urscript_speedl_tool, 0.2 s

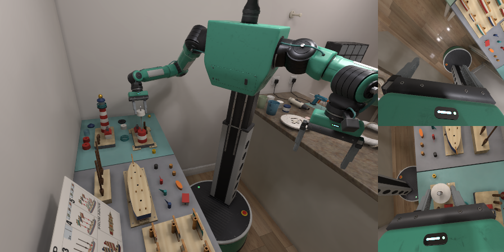R -248 551 1079, 22 84 -50, -92 0 -40, 49. L 393 331 453, 0 100 0, -82 0 57, 110. Base. Camera 782, 4 50 86, 100 -7 0

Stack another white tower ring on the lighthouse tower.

speedl(in_tool([-0.110, -0.001, 0.166, -0.16, -0.02, 0.18]), a=5) # right
rq_move(160) # right
speedl(in_tool([0.000, 0.000, 0.000, 0.00, 0.00, 0.00]), a=5) # left
rq_move(0) # left
set_base([0.000, 0.000, 0.00])
